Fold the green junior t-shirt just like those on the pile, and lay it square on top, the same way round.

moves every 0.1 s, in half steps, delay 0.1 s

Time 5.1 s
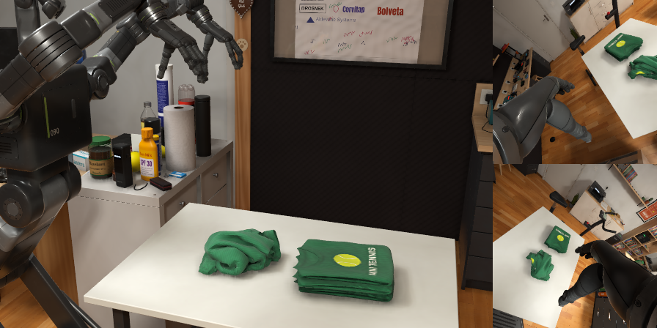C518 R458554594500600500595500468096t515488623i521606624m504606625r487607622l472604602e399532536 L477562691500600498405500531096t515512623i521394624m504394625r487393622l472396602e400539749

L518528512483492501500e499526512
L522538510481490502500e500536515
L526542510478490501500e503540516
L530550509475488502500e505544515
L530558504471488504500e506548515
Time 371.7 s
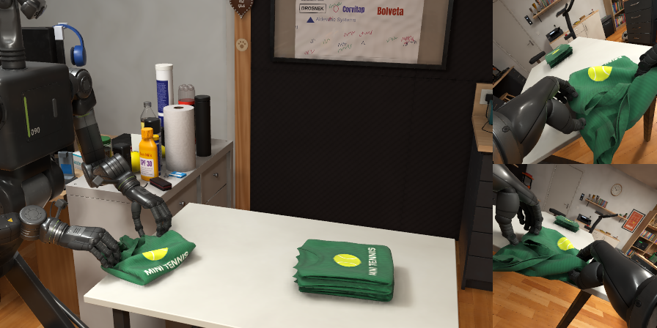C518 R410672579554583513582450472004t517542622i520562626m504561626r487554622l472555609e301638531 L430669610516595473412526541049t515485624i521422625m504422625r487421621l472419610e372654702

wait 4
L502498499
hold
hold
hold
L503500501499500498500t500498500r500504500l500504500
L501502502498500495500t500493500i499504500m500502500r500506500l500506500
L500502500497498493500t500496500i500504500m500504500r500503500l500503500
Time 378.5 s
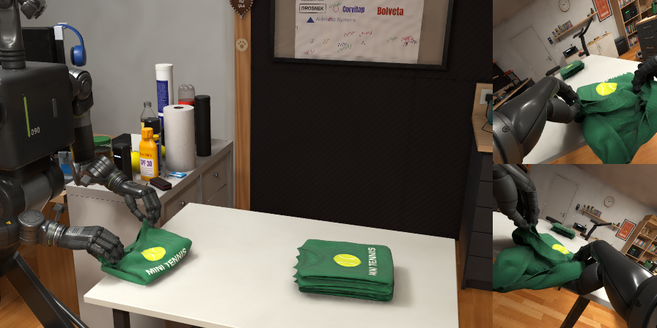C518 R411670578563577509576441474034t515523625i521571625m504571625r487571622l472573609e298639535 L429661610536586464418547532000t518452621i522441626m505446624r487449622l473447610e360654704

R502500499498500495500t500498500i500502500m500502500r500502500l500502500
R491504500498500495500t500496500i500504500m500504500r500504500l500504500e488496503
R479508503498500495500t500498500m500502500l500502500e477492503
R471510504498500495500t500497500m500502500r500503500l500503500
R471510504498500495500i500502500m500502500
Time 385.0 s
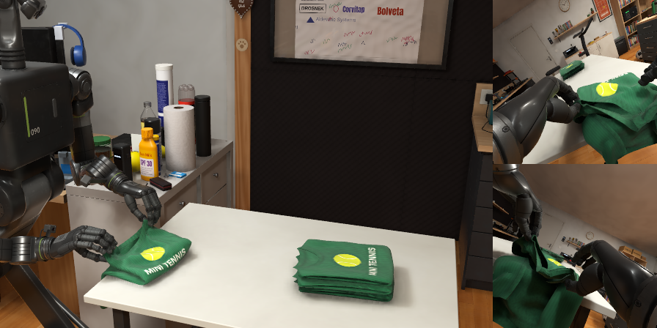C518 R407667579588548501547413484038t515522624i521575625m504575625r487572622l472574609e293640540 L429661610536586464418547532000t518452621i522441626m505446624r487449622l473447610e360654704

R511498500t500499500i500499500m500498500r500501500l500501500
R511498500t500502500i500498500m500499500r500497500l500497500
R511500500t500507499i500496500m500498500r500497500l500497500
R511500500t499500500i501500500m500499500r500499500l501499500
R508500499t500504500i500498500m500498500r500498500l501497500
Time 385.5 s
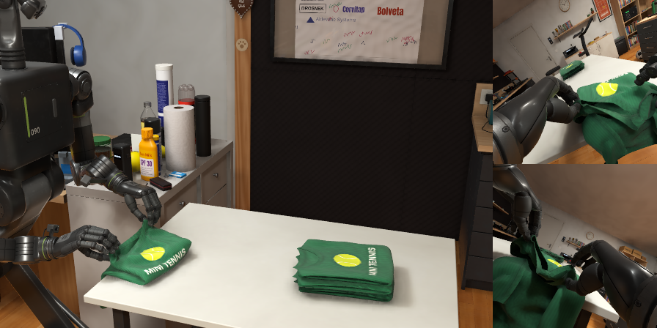C518 R410667579588548501547413484031t515526624i521571625m504573625r487569622l472572609e295641541 L429661610536586464418547532000t518452621i522441626m505446624r487449622l473447610e360654704

Rt500496501i500500501m500499500r500503500l500502500
Ri500499500
hold
hold
Ri500501500
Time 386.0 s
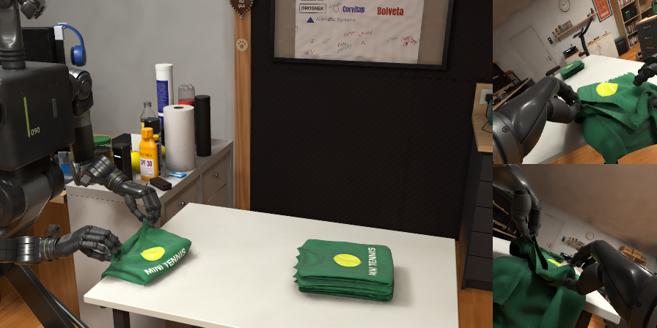C518 R410667579588548501547413484034t515522625i521571625m504571625r487572622l472573609e295642541 L429661610536586464418547532000t518452621i522441626m505446624r487449622l473447610e360654704

hold
R504498498502500505500l500501500
R509498496505500517500
R511496495509500525500t500499500i500501500m500501500
R510496498509500526500
R508498499509500526500r500501500l500501500
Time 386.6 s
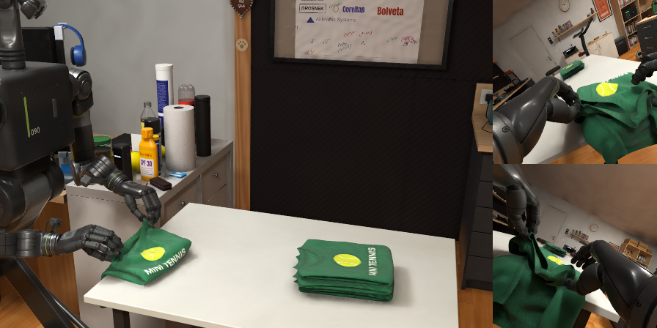C518 R411667578581559503558421480035t515522625i521572625m504572625r487572622l472574609e293641542 L429661610536586464418547532000t518452621i522441626m505446624r487449622l473447610e360654704

R510498498509500526500
R510498498509500526500t500499500i500501500
R512498497509500526500
R510502498508500529500m500501500r500501500l500501500
R510502498508500529500
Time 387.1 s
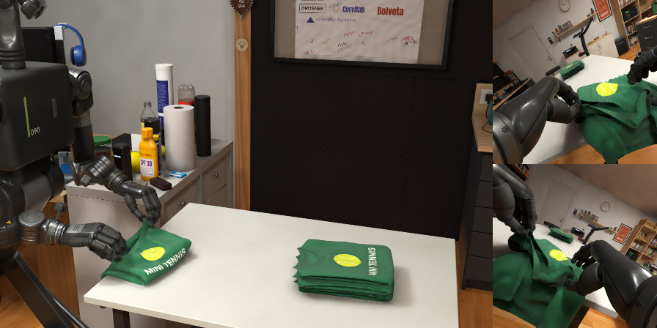C518 R413668578563577509576441474037t515521625i521573625m504573625r487573622l472575610e297641539 L429661610536586464418547532000t518452621i522441626m505446624r487449622l473447610e360654704

R504502500508500523500t500503500i500499500m500499500r500495500l501495500
R500502500t500508499i500497500m500498500r500494500l501494500
R496502502t500504500i500496500m500496500r500497500l500497500
R496502502t500506499m500498500r500497500l500497500
R499502503t500500501m500498500
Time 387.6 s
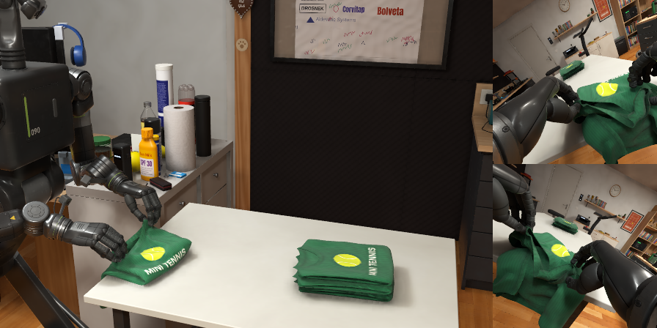C518 R412669578555583512582450472029t515526624i521570625m504570625r487569622l472571610e300641535 L429661610536586464418547532000t517452621i522441626m505446624r487449622l473447610e360654704

R499502503t500501500i500499500r500497500l500497500
Rt501508498i500494499m500497499r500496500l500497500
R496500502t500502500i500498500m500498500r500498500
R496500502t500503500i500496500m500496500r500497500l500497500
R496502502i500497501m500496501
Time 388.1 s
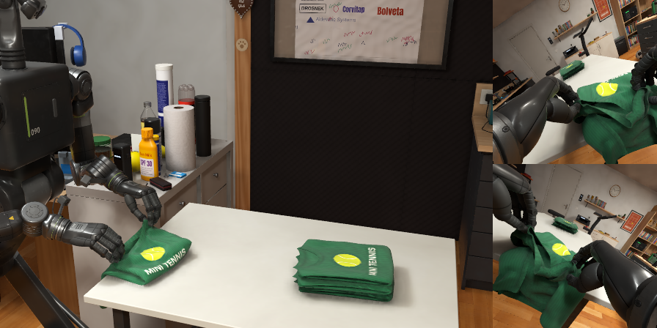C518 R411669578555583512582450472020t516531624i521566625m504567625r487564622l472566610e299640536 L429661610536586464418547532000t518452621i522441626m505446624r487449622l473447610e360654704

R499502503t499503500i500496500m500496500r500496500l500496500
R497502503t499503500i500495500m500495500
Rt500503500i500494500m500495500r500495500l500495500
R498500501t500503500m500495500
R498500501t500503500i500494500m500495500r500494499l500494500
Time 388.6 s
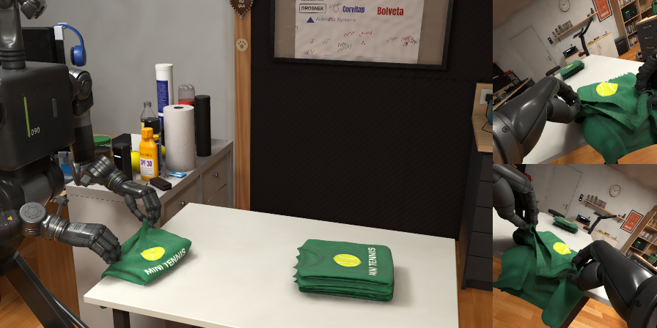C518 R410670579555583512582450472009t515535624i521558626m504559625r487558622l472560610e298640536 L429661610536586464418547532000t518452621i522441626m505446624r487449622l473447610e360654704

R496502502t500503500i500494500m500495500r500494499l500494500
Rt500504500i500493499m500495500r500494500l500494500
Rt500504500i500493499m500494500r500495500l501494499
Rt500506500i500493499m500494500r500495500l501495499
Rt500502499m500493499
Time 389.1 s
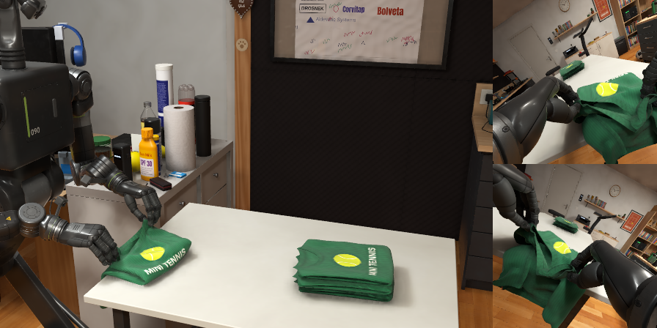C518 R410670579555583512582450472003t515535626i522552626m504553627r487549622l473550609e297640537 L429661610536586464418547532000t518452621i522441626m505446624r487449622l473447610e360654704

Rt501513496i499492497m500495497
Rt503526490i498487494m501491495
Rt504537484i497482492m501489494
Rt505538483m501488494
hold
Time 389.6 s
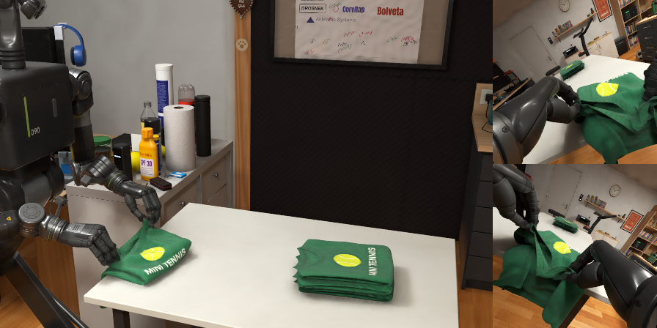C518 R410670579555583512582450472001t514535626i522549625m503553627r487547622l473549609e297640537 L429661610536586464418547532000t518452621i522441626m505446624r487449622l473447610e360654704

hold
R505486498501498502500 L505488498499500503500
R511472495502498504500i497481491 L508476494
R515466494502500505500 L512470493500500504500
R516466491501500506500 L514472492500500504500
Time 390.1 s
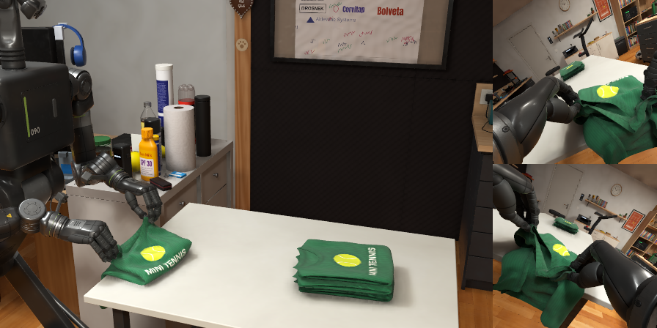C518 R411666578554583513583451472001t514536625i521551626m502553627r487547622l473549609e299639535 L429657609535587464417546531000t517452621i522441626m505446624r487449622l473447610e362655702

R518464492500500504500 L516470493498500505500
R520464491502500504500 L516472493
R522466490502500505500 L518472492500498504500
R526466489501500506500 L522472490500498504500e533500475
R529468487501500506500 L526472489498500505500e549496483
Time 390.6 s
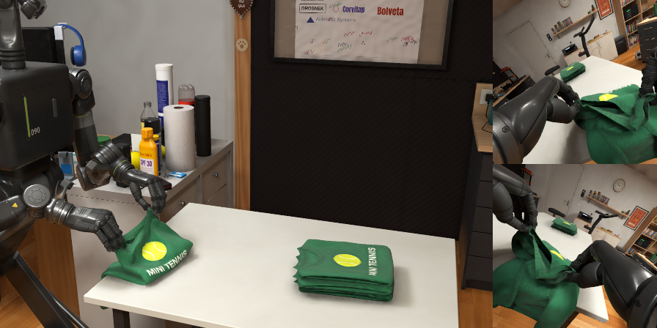C518 R415658576550586514585455471001t514536625i521551626m502553627r487547622l473549609e307639529 L433650607531588464415543530000t517452621i522441626m505446624r487449622l473447610e368656696

R531470486502500505500 L527476488498500505500e561492490
R534472487503500507500 L532480488501500506500e558494483
R537474486503500507500 L536484487501500506500e550492476
R544476481503500507500 L543484483501500508500e559488476
R549478478502500510500 L548484481501500508500e574480480
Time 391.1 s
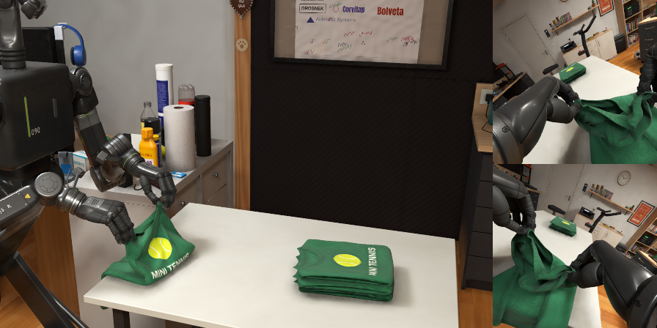C518 R423651572545588516587461470001t514536625i521551626m502553627r487547622l473549609e319638525 L441645603527589463413539530000t517452621i522441626m505446624r487449622l473447610e381654692

R556478478502500510500 L557484479502500510500e572476475
R559478476504500509500 L560486478502500510500e571472478
R561480475504500509500 L562486477502500510500e575464482
R561486475502500510500 L564490476502500510500e565466480
R560490478501500508500 L562492477502500510500e549472472
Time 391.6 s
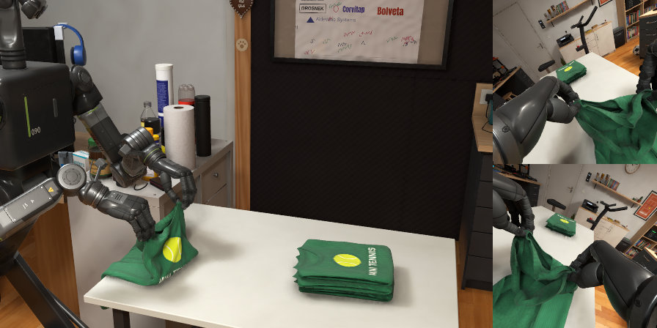C518 R438646566537591519590470469001t514536625i521551626m502553627r487547622l473549609e335635521 L456642597519592465410530531000t517452621i522441626m505446624r487449622l473447610e400648686

R558492479503500507500 L558494479501500508500e549470478
R557494479503500507500 L557496481501500508500e554464489
R555496480503502507500 L556498482501500508500e547464488
R552498484501502508500 L552498484501500508500e535470480
R550498485501500508500 L549498483501500506500e536468482
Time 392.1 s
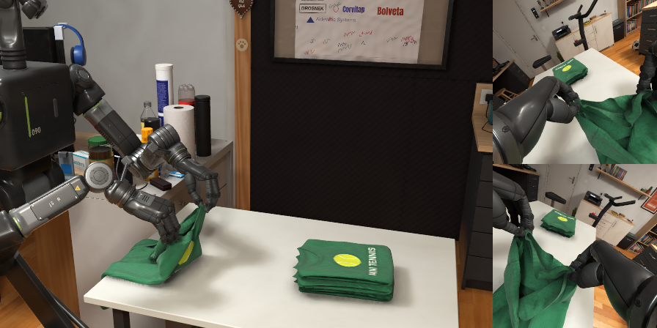C518 R455645559529593521592479468001t514536625i521551626m502553627r487547622l473549609e351631522 L472642591510594467408521532000t517452621i522441626m505446624r487449622l473447610e416637680

R547498484502500505500 L547500484502500505500e541462489
R546498484502500505500 L546500484502500505500e535464485
R541500484502500505500 L542500486502500505500e523472479
R540500487502500505500 L538502488501500506500
R536500487501500506500 L538502488500498504500
